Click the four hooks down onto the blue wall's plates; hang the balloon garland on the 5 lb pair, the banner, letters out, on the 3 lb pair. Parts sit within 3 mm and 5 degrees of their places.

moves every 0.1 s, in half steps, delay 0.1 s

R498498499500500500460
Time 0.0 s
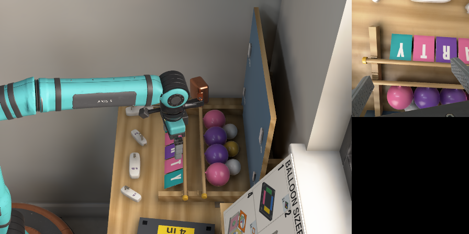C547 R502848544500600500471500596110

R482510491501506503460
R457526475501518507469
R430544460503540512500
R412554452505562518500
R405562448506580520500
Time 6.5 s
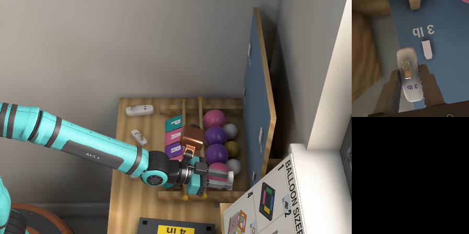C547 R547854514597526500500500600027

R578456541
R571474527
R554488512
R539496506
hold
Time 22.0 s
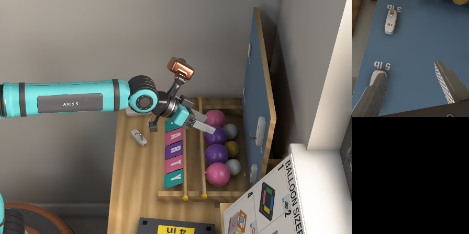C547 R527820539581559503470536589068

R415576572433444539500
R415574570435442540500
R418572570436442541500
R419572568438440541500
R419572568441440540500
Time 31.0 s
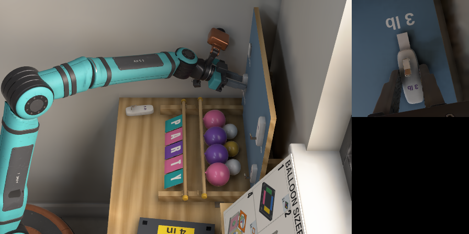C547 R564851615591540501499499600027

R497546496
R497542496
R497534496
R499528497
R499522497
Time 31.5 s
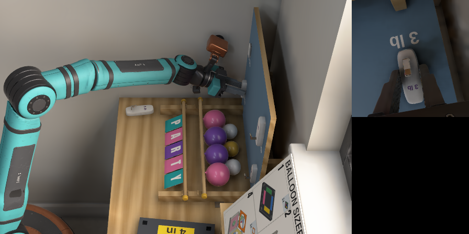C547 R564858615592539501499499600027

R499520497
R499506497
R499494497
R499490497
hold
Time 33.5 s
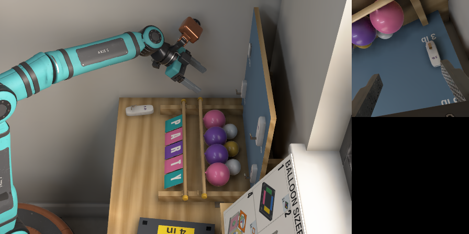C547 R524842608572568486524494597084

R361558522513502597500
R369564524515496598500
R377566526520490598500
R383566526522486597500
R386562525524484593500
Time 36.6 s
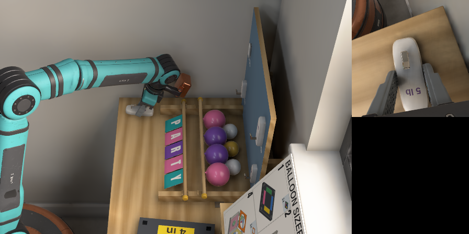C547 R472888618459591505512501599037

R513410495504500487500
R527382491507500472500
R547364485505502452500
R565356480501502432500
R578358475497502419500
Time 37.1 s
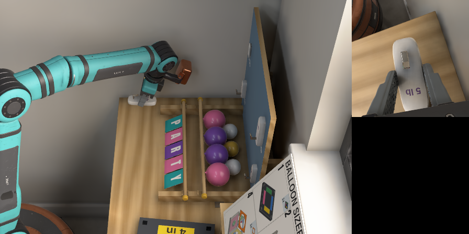C547 R475872617471595507513496599037

R586360472494502411500
R594362470493500408500
R597360469494500406500
R605356466494498406500
R611352467494496406500
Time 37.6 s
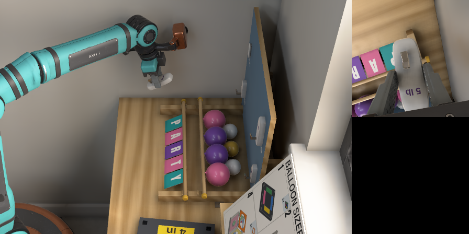C547 R493844612529596504510493599037

R621354469492492410500
R628362473490490413500
R636376474490490422500
R639394478490490433500
R634420484490494451500
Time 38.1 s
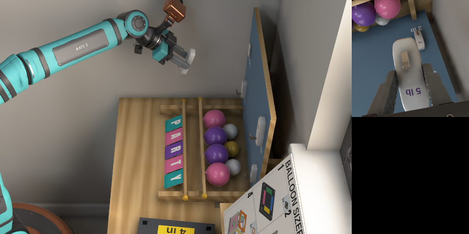C547 R517816605578562502502494600037

R621444489492496465500
R601466493497500479500
R579482493497502488500
R549492495
hold
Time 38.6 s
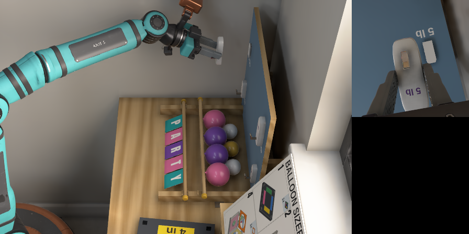C547 R541805603591542502498499600037

hold
hold
hold
R517480515
R535460532
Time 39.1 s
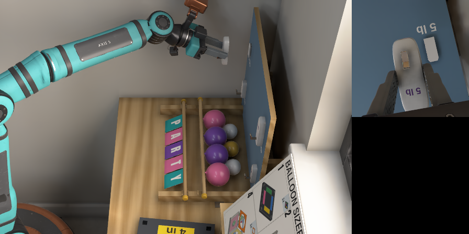C547 R544804603591541501499500600037

R558442550
R570436558
R574446549
R571464532
R559482515
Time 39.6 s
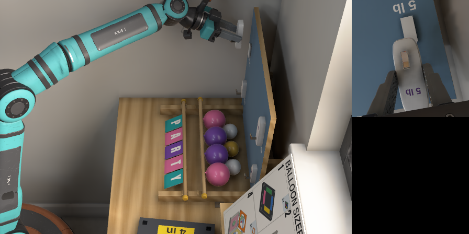C547 R557795613591542501499500600037

R545494504
R527504499
R515512496
R506518496
R502520496
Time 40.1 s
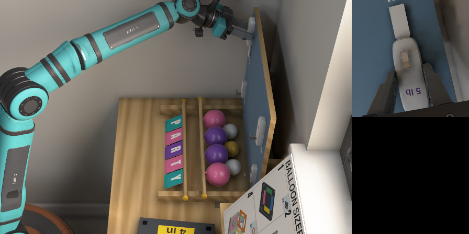C547 R564795614591541501499500600037

R499514497
hold
hold
hold
hold
R497516496
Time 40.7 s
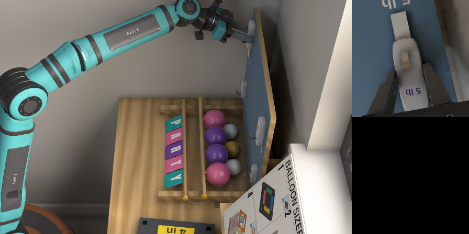C547 R564797615591541501499500600037

R497536496
R497552496
R496556498
R496550498
R497540496
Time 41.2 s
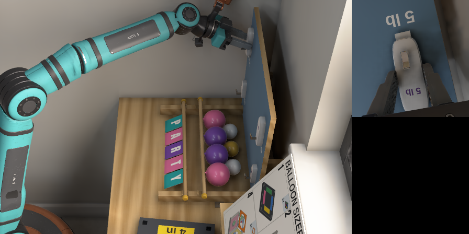C547 R564806614591541501499500600037

R499530497
R499524497
R499524497
R499520497
R497506496
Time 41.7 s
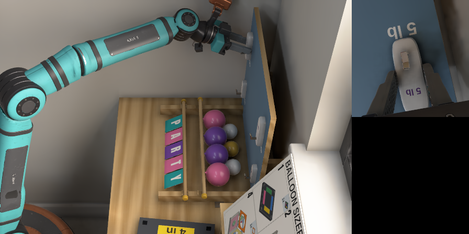C547 R564809615592539501499499600037

R497492496
R497488496
hold
hold
hold
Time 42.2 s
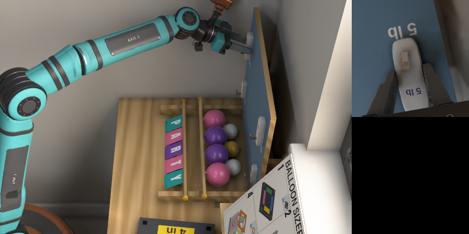C547 R564809615591541501499500600037

R499494497501502498524
R495496496
R478492494
R454492489500500500481
R415496473492494503500
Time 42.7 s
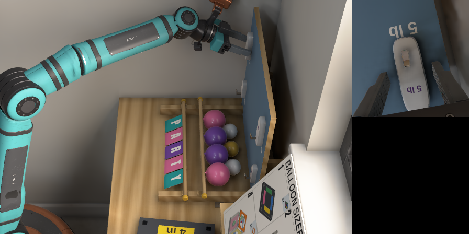C547 R563809614591541500500500600061

R386508455482490505500
R380538436462478511500
R394570425444468515500
R416594420429460519500
R433606422422454520500
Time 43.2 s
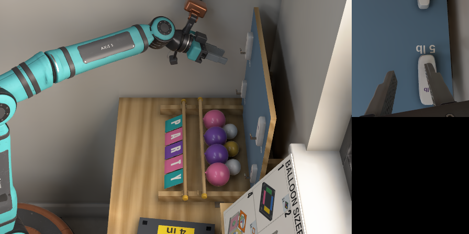C547 R542815604589545502486522597041

R441606423420450519500
R446608423420448519500
R448610424420446519500
R448610422421444518500
R447614421423442518500
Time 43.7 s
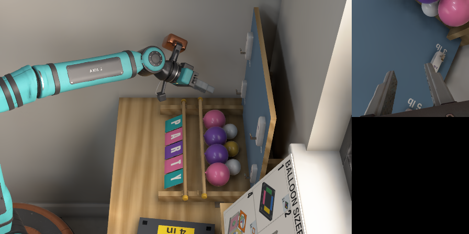C547 R531837589582558503452564560041

R445614421427442518500
R447612421438450519500
R451604426451462519500
R459588438468478516500
R466568451482490514500
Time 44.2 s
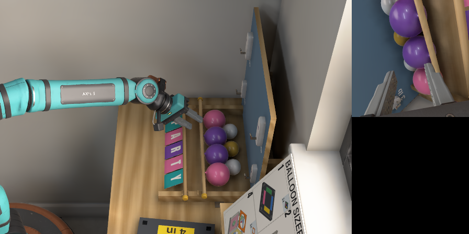C547 R521860573573568502432573506041

R477542469491498509500
hold
hold
hold
hold
hold
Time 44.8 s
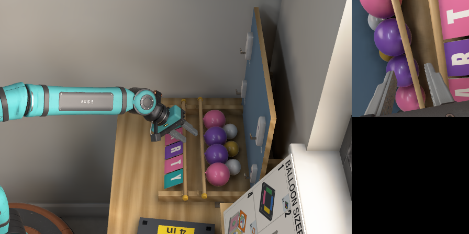C547 R517868568570572500428570500041

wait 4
R517516501500500500496
R535536501
R548550501500498500496
R547548500
R536536499500500500496
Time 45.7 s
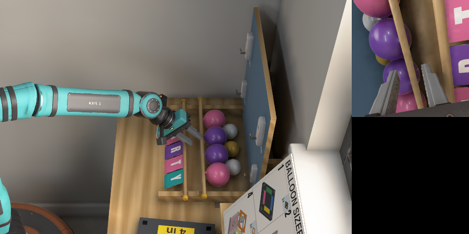C547 R523873568569572500428569500032

R525524499
R516516499500500500496
R510510498
R504504500501500498496
hold
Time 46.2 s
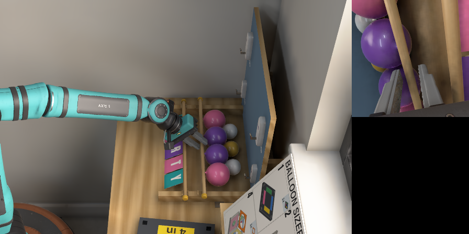C547 R528878568569572500428569500020

R498498499500500500496
hold
R498496499500500500496
hold
R498496499500500500497
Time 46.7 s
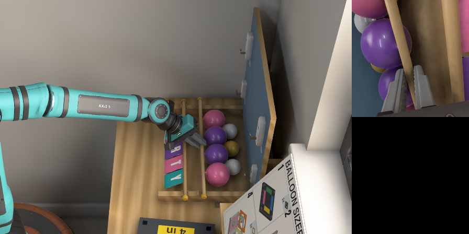C547 R528878568569572500428569500012

R498498499
R498498499500500500497
R498494499
R500476500
R501450498
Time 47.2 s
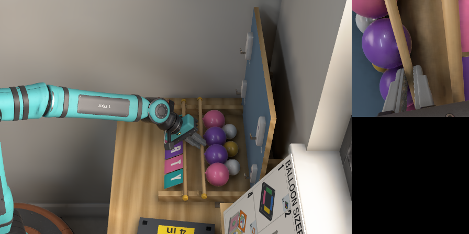C547 R528878568569572500428569500011

R505412498500500504500
R508380497500500509500
R516354499499500515500
R522344500499500520500
R527346499500500522500
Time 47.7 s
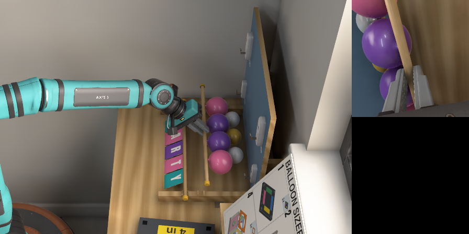C547 R530858568565576500424565500011

R530356501501500521500
R529378500500500513500
R527398499
R525418499
R527430499499500497500
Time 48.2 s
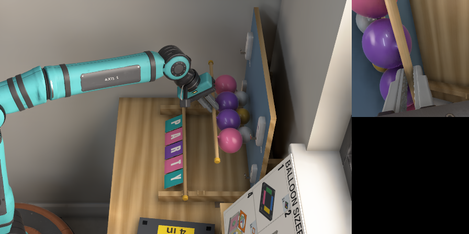C547 R536832568556583500417556500011

R531434499500500491500
R540436499500500482500
R549440499500500476500
R558444499500500471500
R567450499499500469500
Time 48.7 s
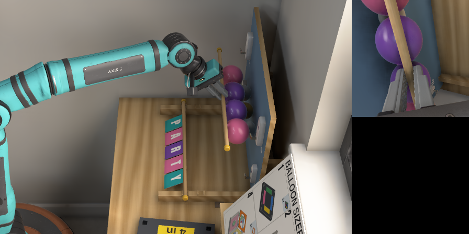C547 R543819568563578500422563500011

R572454499500500467500
R572454499500500467500
R567456499500500471500
R560462500500500478500
R549470499
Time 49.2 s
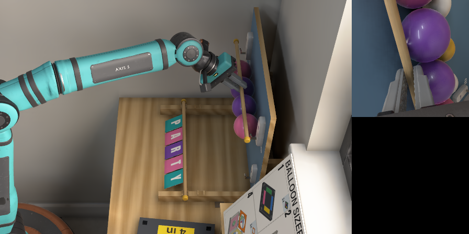C547 R557810568577564500436577500011

R533482500500500491500
hold
hold
hold
hold
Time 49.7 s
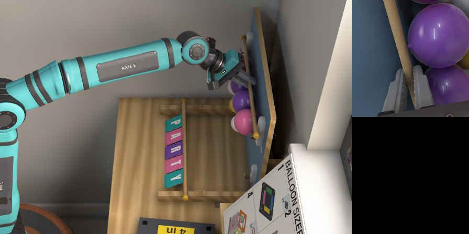C547 R562807568580561500439580500011

R500510500500500504500
R500522500502500510500
R500532500
R499532497
R499530497499500502500
R499526497
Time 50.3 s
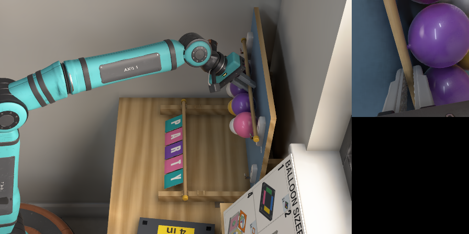C547 R562811569577564500436577501011

R498522499
R498518499
hold
hold
hold
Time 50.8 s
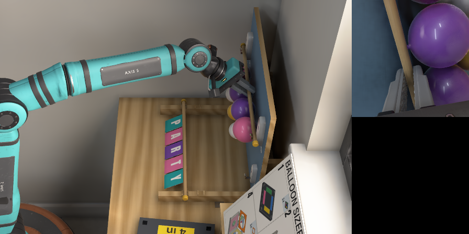C547 R562816569577564500436577500011

R498502499501500503508
hold
hold
R498496499500500500500
R487488498
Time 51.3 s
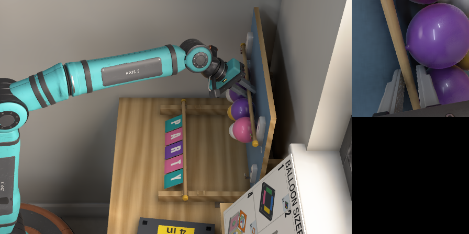C547 R563817569576565500435576501019

R472476498
R441468498500500500521
R402472500500498504500
R377508501500498518500
R367562501500500538500
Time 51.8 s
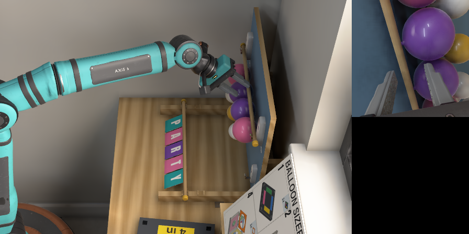C547 R553813568576565500435576500040

R376616501500502555500
R385650499500502569500
R393664498501502576500
R396666499502500579500
R402656500502500574500
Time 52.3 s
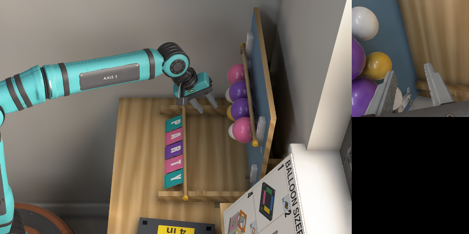C547 R529837568545589500411545501040

R411640500502500565500
R426616498500500551500
R441590498498498537500
R461562499498498523500
R476534500
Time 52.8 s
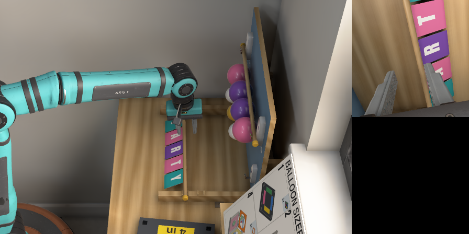C547 R513863568509600500400509500040

hold
hold
hold
hold
R500524500500500500484
R503550499
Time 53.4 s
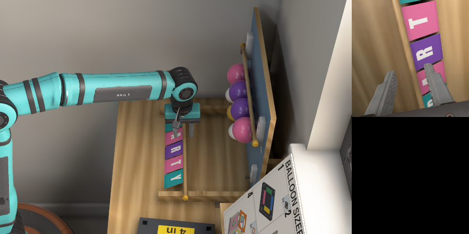C547 R511866568505600500400505500040

R503568499
R503566499
R500550500
R498536499
R498522499
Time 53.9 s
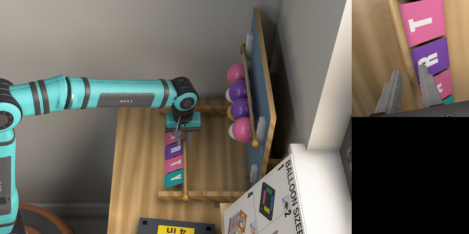C547 R512877568505600500400505500024

R498514499
hold
R498502499502500501476
hold
R498496499
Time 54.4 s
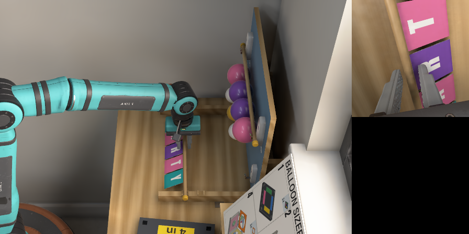C547 R512881568505600500400505500018

hold
R500500500498500499500
hold
R501496498
R501476498
